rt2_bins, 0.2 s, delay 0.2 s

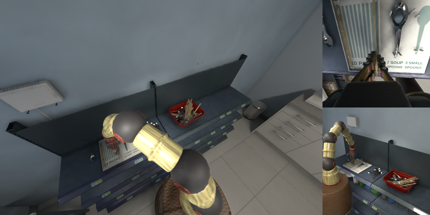R 439 471 58, -4 11 -99, 28 -95 -12, 5. Base. Camera 54 184 956, 65 -14 -75, -20 -98 1

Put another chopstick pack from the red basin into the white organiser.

0 128 128 122 128 129 127 219 128 128 128
